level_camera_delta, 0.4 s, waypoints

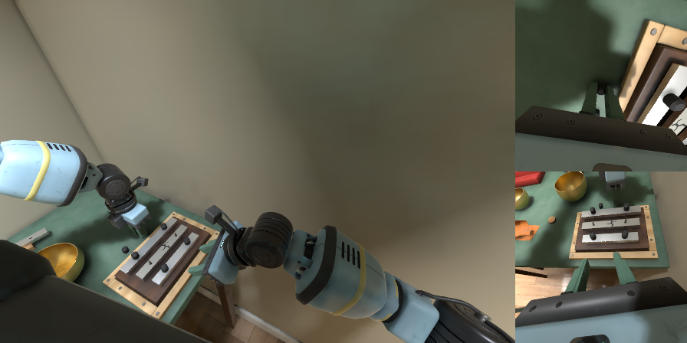R -129 466 250, -72 67 18, 24 0 97, 44. L -355 561 388, 0 100 0, 90 0 -44, 15. Base. Camera 1428, 0 64 77, 100 0 0

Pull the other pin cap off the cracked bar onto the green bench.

R500500501500500500500 L500500500500500500521 B500500500
